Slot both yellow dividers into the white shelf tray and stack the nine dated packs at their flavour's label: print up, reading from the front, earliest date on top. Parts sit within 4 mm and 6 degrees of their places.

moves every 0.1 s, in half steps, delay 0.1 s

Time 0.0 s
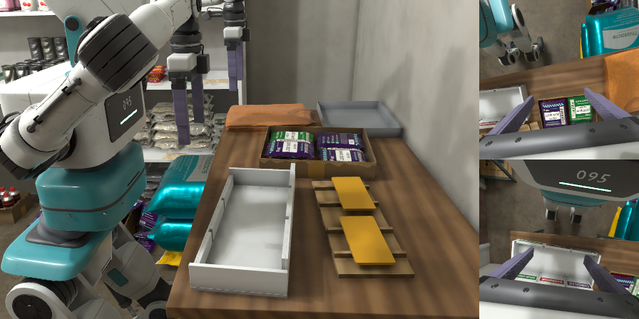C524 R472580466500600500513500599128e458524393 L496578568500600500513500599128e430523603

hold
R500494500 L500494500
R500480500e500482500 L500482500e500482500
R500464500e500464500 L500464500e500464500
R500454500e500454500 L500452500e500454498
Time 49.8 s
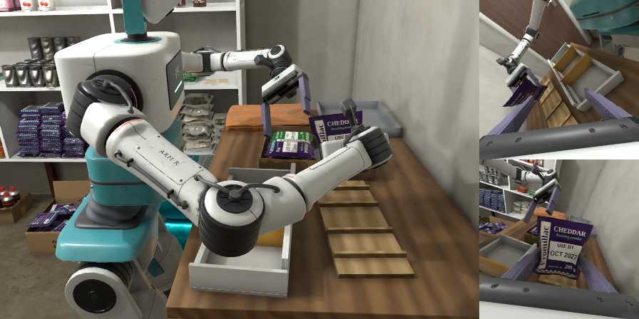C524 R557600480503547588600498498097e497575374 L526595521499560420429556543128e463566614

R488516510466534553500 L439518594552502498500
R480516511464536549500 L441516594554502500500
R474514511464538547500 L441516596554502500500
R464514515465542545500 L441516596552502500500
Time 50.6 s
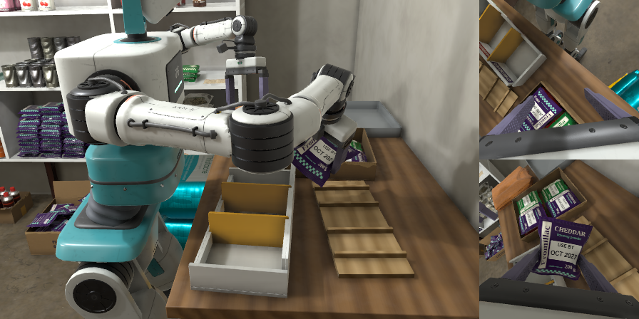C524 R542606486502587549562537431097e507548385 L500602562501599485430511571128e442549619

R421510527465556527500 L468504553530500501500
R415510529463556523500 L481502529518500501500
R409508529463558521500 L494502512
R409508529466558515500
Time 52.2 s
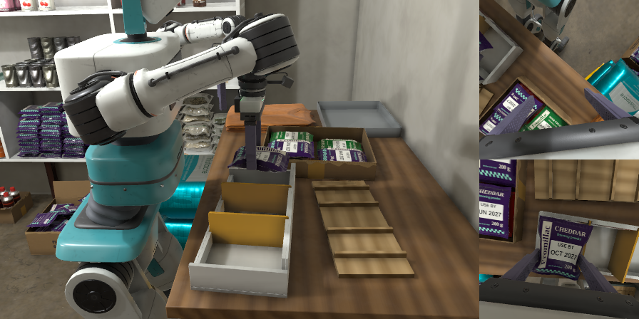C524 R506614497499600498486497401093e512529426 L496602570500600500430500572128e440548619

R498574502
R498580500
R500578500
R502564500
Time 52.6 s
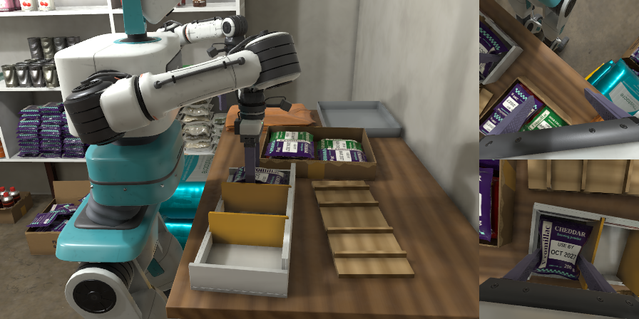C524 R505631498499600495486495401093e514537431 L496602570500600500430500572128e440548619

R500546500
R500524500
R500508500500498500500
hold
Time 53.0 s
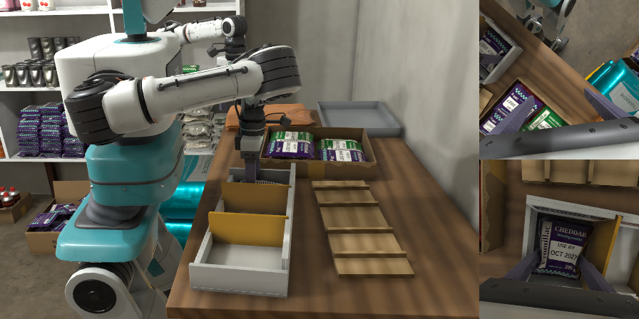C524 R506638498499600495486495401093e514541432 L496602570500600500430500572128e440548619

R500500500500500500490
R500500500500500500490
R500500500500500500490
hold
R500500500500500500490
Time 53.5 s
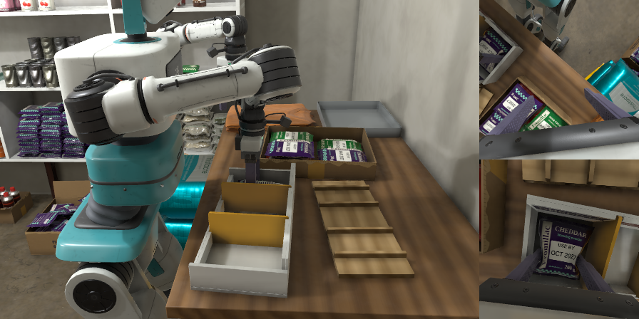C524 R506638498499600496486496401087e514541432 L496602570500600500430500572128e440548619

R500500500500500500490
R500500500500500500490
R500500500500500500490
R500500500500500500490
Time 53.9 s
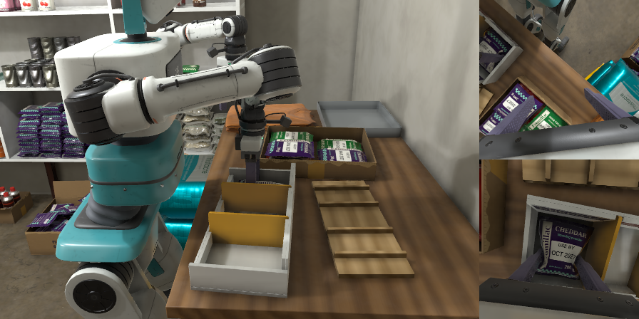C524 R506637498499600496486496401077e514541432 L496602570500600500430500572128e440548619

hold
R500502500500500500519
R500496500
R500490500498500500531
R500490502
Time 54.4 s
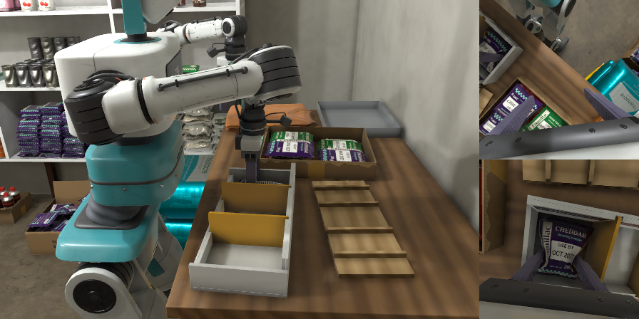C524 R506637498499600495487495401099e514540432 L496602570500600500430500572128e440548619

hold
R500494502
hold
hold
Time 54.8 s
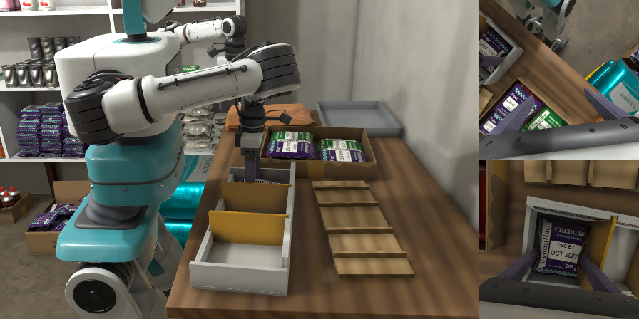C524 R506635498499600495487495401107e514540432 L496602570500600500430500572128e440548619

hold
R500494500
R500486500500500500495
R500482500
R500480502
